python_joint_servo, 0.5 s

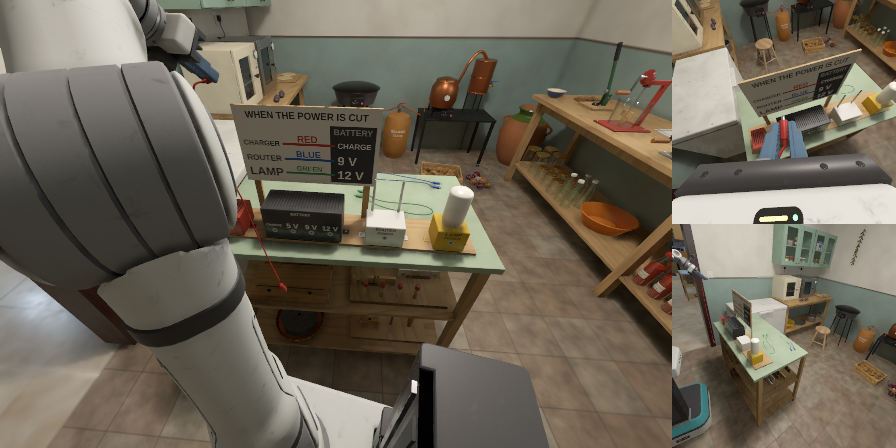R joints 42 0 79 -39 72 55, 335 -428 1372, -5 -75 -66, -100 8 -1, 12. Torso joints 438. Base. Head -75 40. Camera -57 68 1479, 20 -74 -64, -97 -26 0
arm.servo_j([0.733, -0.007, 1.375, -0.673, 1.249, 0.966])
arm.gripper.move(0.012)
torso.move(0.438)
base.move(0.000, 0.000, 0.000)
head.move(-1.308, 0.700)

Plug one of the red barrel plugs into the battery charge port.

arm.servo_j([0.735, -0.010, 1.385, -0.673, 1.243, 0.968])
arm.gripper.move(0.000)
torso.move(0.393)
base.move(0.002, 0.000, 0.000)
head.move(-1.305, 0.699)
